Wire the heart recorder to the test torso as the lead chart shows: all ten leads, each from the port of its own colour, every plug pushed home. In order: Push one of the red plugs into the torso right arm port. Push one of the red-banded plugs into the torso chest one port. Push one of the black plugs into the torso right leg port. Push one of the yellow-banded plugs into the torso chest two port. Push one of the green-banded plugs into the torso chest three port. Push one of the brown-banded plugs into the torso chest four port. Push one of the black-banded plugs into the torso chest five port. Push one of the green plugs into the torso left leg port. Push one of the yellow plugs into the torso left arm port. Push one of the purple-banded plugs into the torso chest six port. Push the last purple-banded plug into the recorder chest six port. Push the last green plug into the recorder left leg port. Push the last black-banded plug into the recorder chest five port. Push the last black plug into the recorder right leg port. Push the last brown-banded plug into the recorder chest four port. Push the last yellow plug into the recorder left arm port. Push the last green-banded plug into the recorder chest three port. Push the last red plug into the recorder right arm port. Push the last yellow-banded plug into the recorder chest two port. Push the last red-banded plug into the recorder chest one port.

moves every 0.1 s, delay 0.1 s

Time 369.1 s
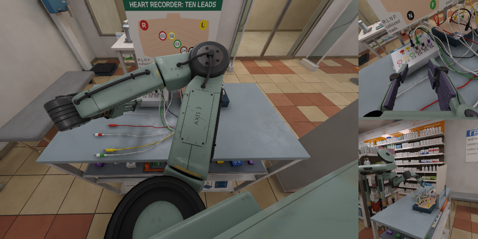C550 R448587348525556579583529453048e518538326

R484506467483514520500e494497500
R484505466482516519500e493500502
R484505466482517518500e495495499
R484505466482518516500e496497500
R484504465481519515500e496506504
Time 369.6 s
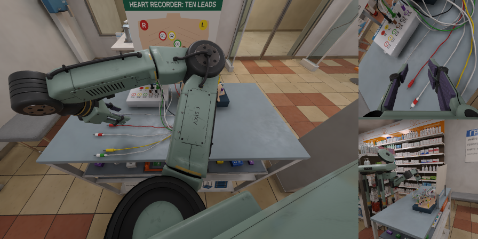C550 R439589330519585550554534423048e515538327

R484504466481519514500e496512507
R484505466480520514500e498514507
R485505467481519512500
R486506471483517511500
R488512476486514509500
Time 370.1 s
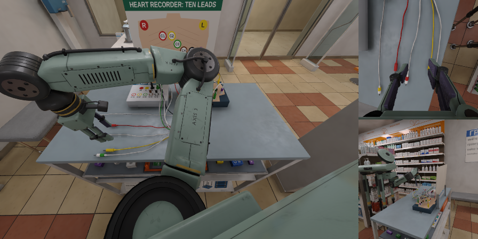C550 R432592312508599513517512402048e513543329

R492518483490510506500
R496518491494506504500
R499513498
R500507500
hold
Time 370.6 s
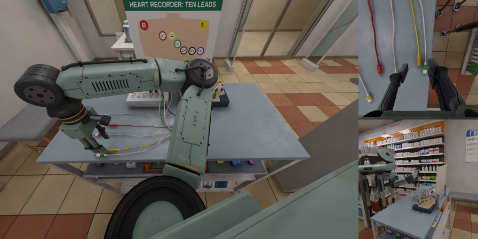C550 R429599306500600500503500400048e514551332

hold
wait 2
R504507500500499500469
R508515500500498500500e510508500
R510519499499498500500e512508499
R510518500500498500500
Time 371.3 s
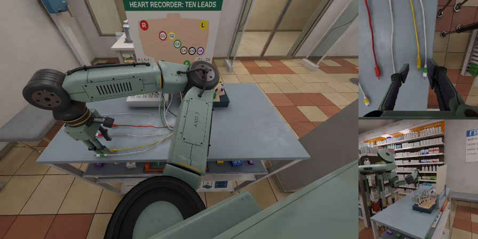C550 R430603306500600500505500400040e516553332

R507516500
R503514500
R501512499
R501509500500500500483
hold
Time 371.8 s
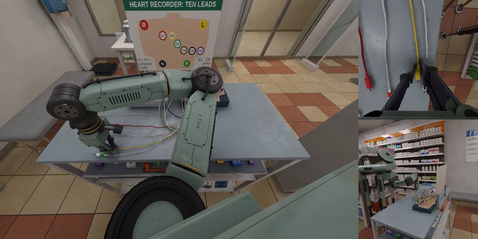C550 R433611305500600500507500400016e519557332

hold
hold
hold
hold
hold
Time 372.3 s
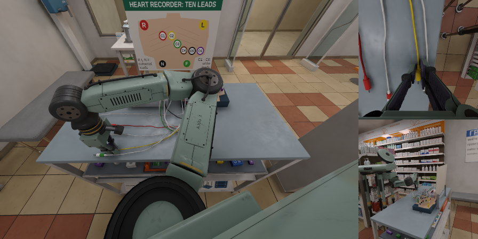C550 R434612305500600500507500400011e520557332

hold
R500492500
R500478501
R501459506502498498500e497478495
R502447512505495496500e494469493
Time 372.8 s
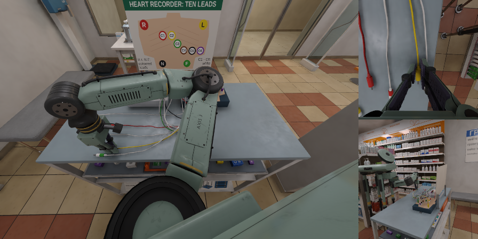C550 R434607305500600500507500400011e520556332

R505455526512489492500e491468492
R508472540518483488500e490474493
R509485546520481487500e493481494
R509492547521481486500e497484494
R510494548522481485500e499485494
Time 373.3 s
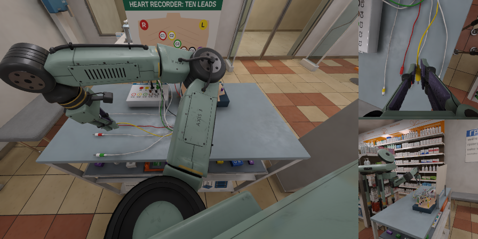C550 R437588322512596525531520407011e516542328

R510494548522481484500e501486493
R510494548521482483500e502485492
R510494548521483482500e502485491
R509493548520485480500e500484491
R509493548520486479500e498493496
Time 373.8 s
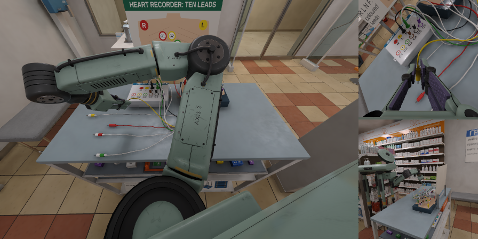C550 R442585348523573564567536435011e516534324

R509493548520487477500e498503502
R510494547519489476500e499509506
R509493545519490476500e500510506
R509494546519490476500e503515507
R509501547518491477500e505519508
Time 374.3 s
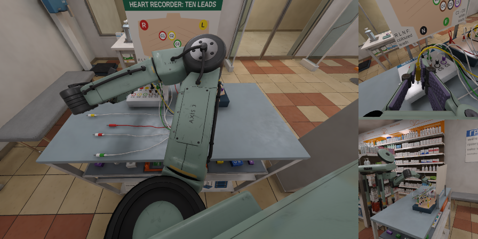C550 R447581373529534589591520463010e515535325

R509509546516492479500e506523509
R508519537511495486500e504523509
R507526526505497494500
R504522515
R502515508
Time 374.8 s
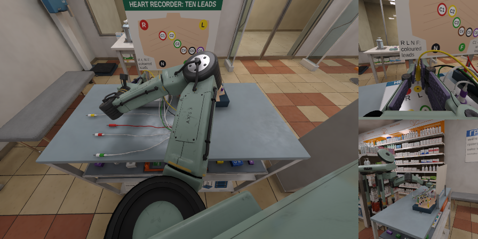C550 R451587394525504597597499475010e517546329

R501508503
hold
R500500501
hold
hold
hold
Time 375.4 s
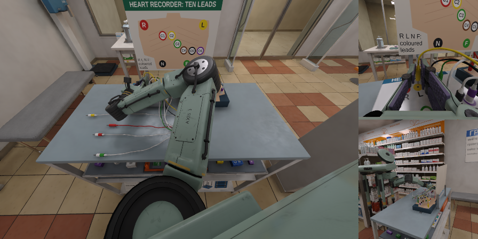C550 R451591397524504597597498476010e517548330

R500501500
R500504500
R500506501
R500505501
R500505500499500499500
R500505499
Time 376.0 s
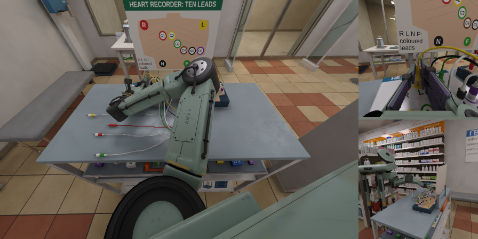C550 R451593397524504597597498476010e517549331

R500504500
hold
R500502501
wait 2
R500502500499500501500
R500503499496500502500
R499504499493500502500
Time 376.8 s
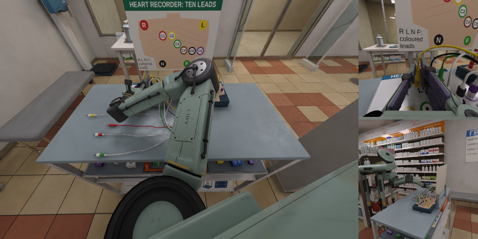C550 R451594397524504597597498476010e517550331

R499506499491500502500
R499507498492500502500
R499507499
R499510499
R499512499
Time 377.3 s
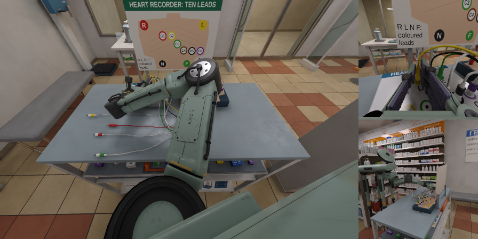C550 R451595397524514596597498476011e519550331

R499512499
hold
hold
R500504500
R500501500497500500510
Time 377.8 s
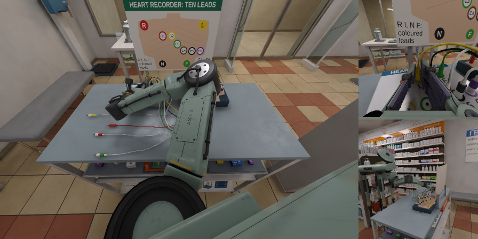C550 R451597397524513596597498476011e518551331

R500500500498500500508
hold
hold
R500499498
R498498491
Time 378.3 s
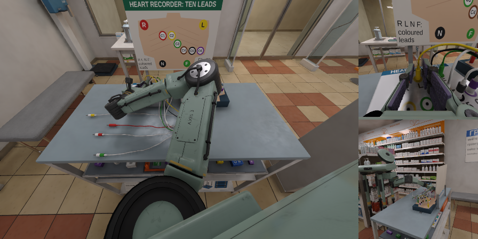C550 R451596397524515596597498476019e519550331

R495493482
R491480471499500501500
R489469462497502504529e496482495
R488474455492505511500
R486488452488508518500
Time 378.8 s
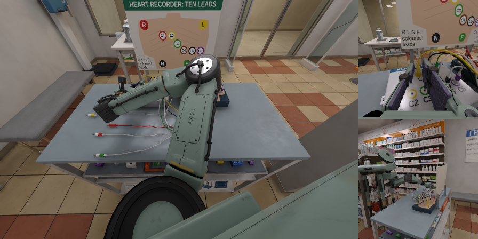C550 R448588384525518595597500475020e518546329

R485499454485511522500e486502505
R485504455484512523500e483488500
R485504455484512523500e486486498
R485505455483512523500e489493499
R485505456483513522500e490496500
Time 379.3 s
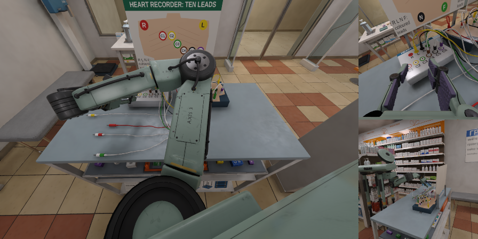C550 R441587359527552581585527455048e512544330

R485505454482515521500e490491498
R484505453482516519500e491486496
R484505454482517518500e492490497
R484505454481519517500e492500501
R485505455481519515500e492509505
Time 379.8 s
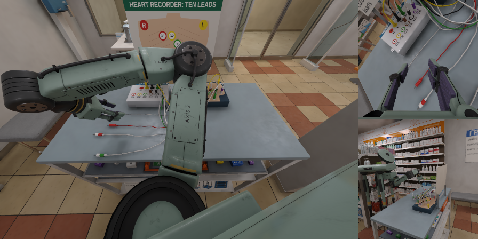C550 R433589334520582553557535425048e507539329

R485505455481520514500
R485504455481520513500
R485504457481520513500
R486506461482518511500
R489513468485514509500e502515505
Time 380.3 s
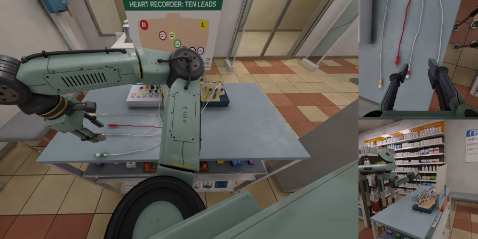C550 R425591310509598517518515403048e503545332

R492519478490510506500
R496518488494506504500
R498512496
R499506499
hold
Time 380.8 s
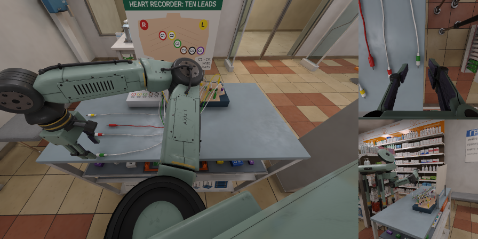C550 R421599300500600500501500400048e504551334

R500501500
hold
hold
hold
R505507500500501500469
R509514501
